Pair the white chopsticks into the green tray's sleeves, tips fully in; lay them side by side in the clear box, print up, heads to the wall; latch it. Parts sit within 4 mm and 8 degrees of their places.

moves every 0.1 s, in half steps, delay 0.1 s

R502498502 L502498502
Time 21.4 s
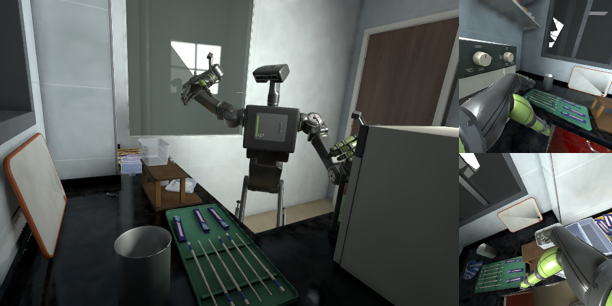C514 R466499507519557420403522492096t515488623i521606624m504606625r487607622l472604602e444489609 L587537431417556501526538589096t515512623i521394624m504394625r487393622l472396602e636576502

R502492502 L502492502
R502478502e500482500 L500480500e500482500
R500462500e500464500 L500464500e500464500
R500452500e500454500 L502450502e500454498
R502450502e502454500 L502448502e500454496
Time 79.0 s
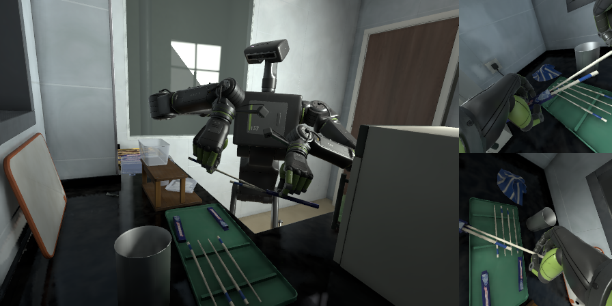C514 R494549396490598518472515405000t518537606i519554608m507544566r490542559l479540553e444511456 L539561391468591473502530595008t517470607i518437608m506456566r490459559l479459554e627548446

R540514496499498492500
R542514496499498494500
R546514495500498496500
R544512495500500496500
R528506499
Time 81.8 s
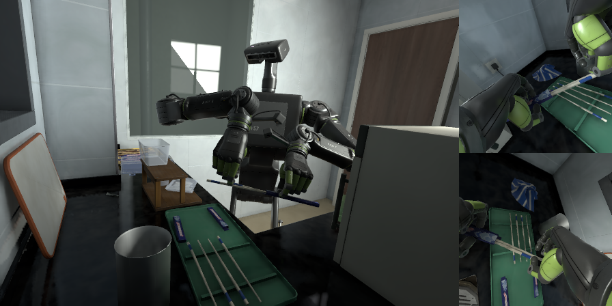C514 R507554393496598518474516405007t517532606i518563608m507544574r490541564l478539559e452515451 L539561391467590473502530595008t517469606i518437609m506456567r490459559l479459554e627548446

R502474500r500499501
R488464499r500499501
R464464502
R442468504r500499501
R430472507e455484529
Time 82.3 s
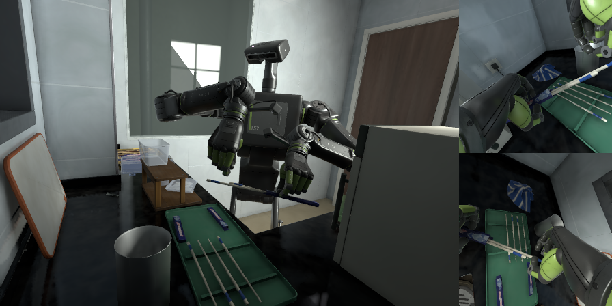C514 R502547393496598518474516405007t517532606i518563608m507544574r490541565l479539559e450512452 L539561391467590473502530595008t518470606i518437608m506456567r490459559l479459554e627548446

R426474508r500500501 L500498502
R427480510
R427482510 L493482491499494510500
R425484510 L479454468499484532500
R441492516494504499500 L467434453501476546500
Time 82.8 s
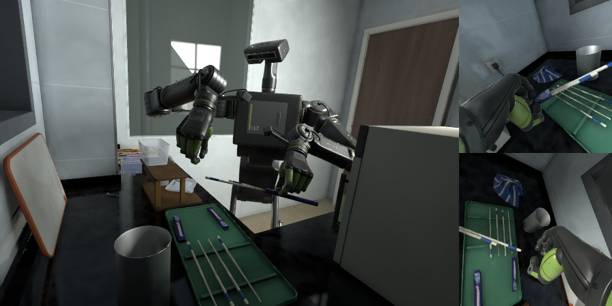C514 R479541395496598518474516405007t517532606i518563608m507544574r490540566l479539559e435509464 L536557388459586470494530595008t518470606i518437608m506456567r490459559l479459554e625549446

R477508529486512497500 L463428452501474550500
R502518536481516496500 L463428454499472550500e444506488
R510522537479518494500 L465430453495472549500t500497499i501505498m500500499r500499499
R510522537479518492500 L465430455489472549500t500496498i501506497m500500498r500499498l500499499
R510520537479518492500e479514530 L463434456485470548500m500500497l500499498
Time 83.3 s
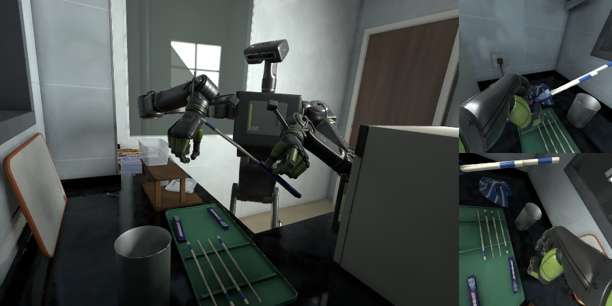C514 R477546403503600501461502408007t517532606i518563608m507544574r490540566l479539559e427514473 L525536373433559455458520588008t518470607i518438608m506456566r490458559l479459553e609552443

R508520535479518494500e481510528 L463436458483470546500t500495498i501507497r500499498
R508520533481516494500 L461434458483470546500t500494497m500499498
R509514527485512495500 L471450469486476536500r500499499l500500499
R506508517492508497500 L489474487492488517500
R505502508 L502492498t500496498i501506497
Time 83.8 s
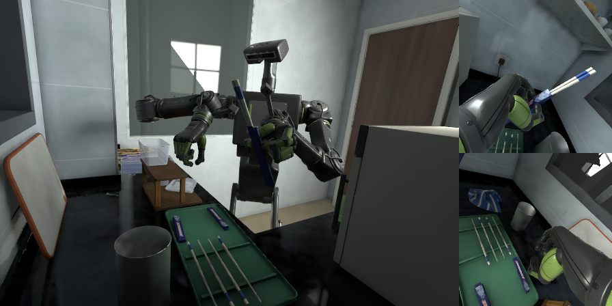C514 R479551409507599485450490414007t517532606i518563608m507544574r490540566l479539559e424517479 L516522363431530434435512575008t518470607i518438608m506455563r490457557l478458551e592552443

Lt499498499i500504498
Lm500501502r500501501l501500501
Lr500501502l501501502
Li501503498m500501503
hold
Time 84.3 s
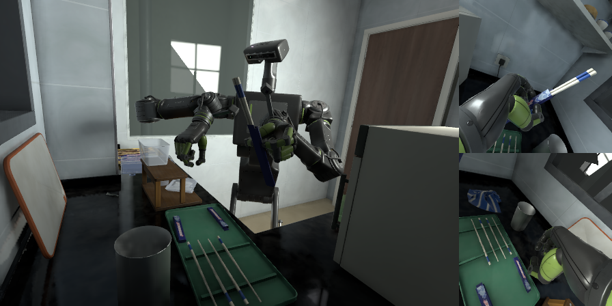C514 R479551410507599484449490414007t517532606i518563608m507544574r490540566l479539559e424517479 L517522363431529434434512574008t518470607i518438608m506456565r490458558l479459552e591552443

hold
hold
L504498502
R504498502 L506496501
hold
R504498504
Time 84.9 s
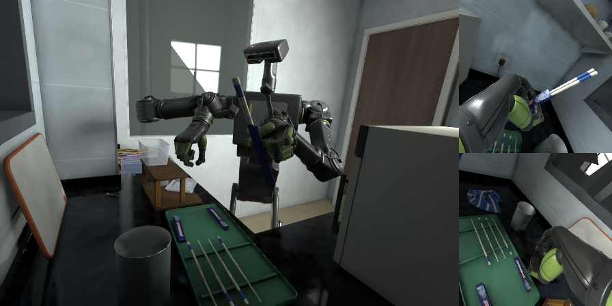C514 R479551410507599485449490414007t517532606i518563608m507544574r490540566l479539559e424517479 L517522363431529434434512574008t518470607i518437608m506456566r490458558l479460553e591552443

hold
hold
L497522508519510490500e505486491
L489546513540520480500e506474483
L488552515546524475500r500501501l500500501
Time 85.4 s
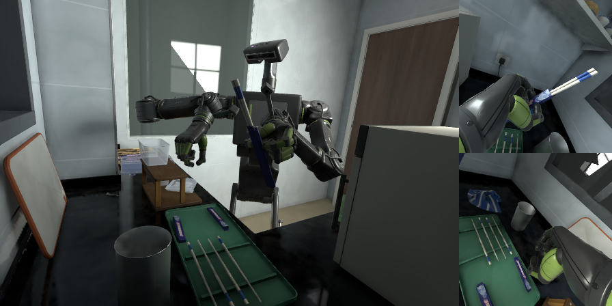C514 R479551410507599485449490414007t517532606i518563608m507544574r490540566l479539559e424517479 L516524363430535438437510577008t518470607i518437608m506456566r490458558l479460553e592551443

L488554515545524473500t500497498i500505498r500501500
L485552514543526471500t500496498m500500499r500500499l500499500
L485552514543528469500i501506498m500499498l500499498
L485552514541530470500t500495497i501506497r499499498e476452482
L485552514537532470500t500494497i501507497m500499498e482440480
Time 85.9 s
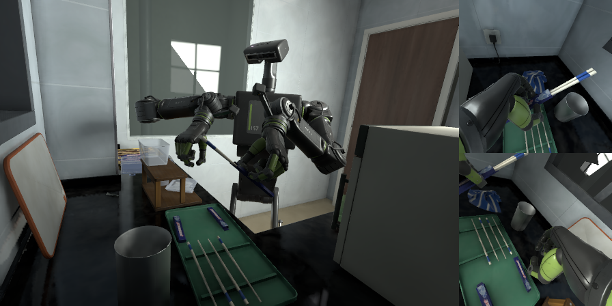C514 R479551410507599485449490414007t517532606i518563608m507544574r490540566l479539559e424518479 L511543369436574482459486590008t518470607i518437608m506455565r490458558l478459552e588540437

L489550513531536469500r500499498e488432479
L494550515525540469500e486432483
L501550514515546474500m500500499l500500499e491448487
L506546515508550479500e497468494
R502498502 L514544517500554484500e506488495
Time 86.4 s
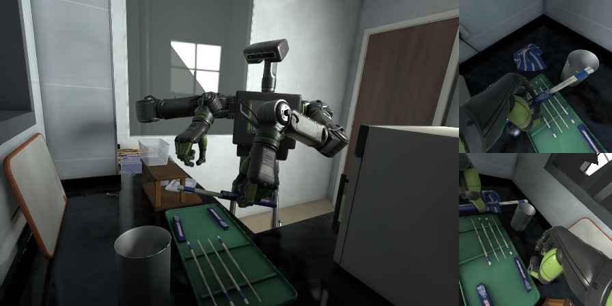C514 R479551410507599484449490414007t517532606i518563608m507544574r490540566l479539559e424517479 L509557373458589519485472595008t518470606i518437608m506455563r490457556l478459551e586527434

L516540518495556488500e514506499
L520540518491556491500e518518500
L518538518489558493500t500497498i501505497
L520538518487558495500t500498499i501504498m500500501r500500501l501500501
L520538520488556497500m500501502r500501502l501500502
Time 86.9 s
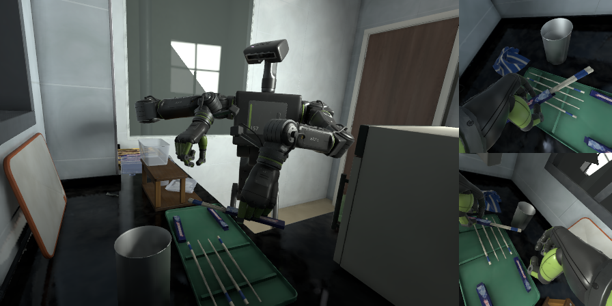C514 R479551410507599485449490414007t517532606i518563608m507544574r490540566l479539559e424518479 L514571378486594530537477590008t518470606i518437608m506455563r490457556l478459551e592530433

L520538522488556499500m500501503
L520538522488556499500r500501502l500501502
L522540522486556499500m500500502
L520540520486556501500
L518548518490548501500
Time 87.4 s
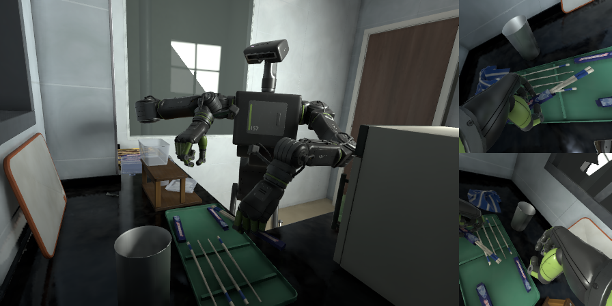C514 R479551410507599485449490414007t517532606i518563608m507544574r490540566l479539559e424518479 L520581383500597522575485565008t518470607i518437608m506456566r490458559l478459553e597536435

L516554514492536501500
L509550509494520501500
L504540504498508500500
L502526504e492502503
L502510502
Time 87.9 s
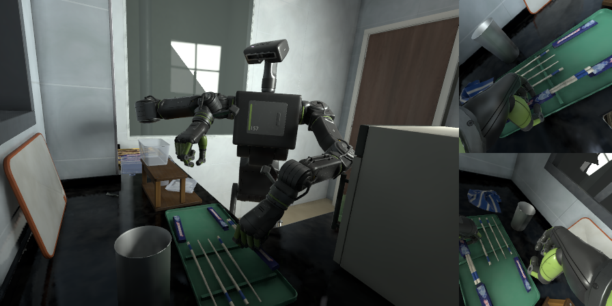C514 R479551410507599485449490414007t517532606i518563608m507544574r490540566l479539559e424518479 L522595385505599515590489542008t518470607i518437608m506456567r490458559l478460553e597543438

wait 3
L502498502
hold
Rt500497505i499504506
Rt500485514i497517515
Rt500471517i497533516
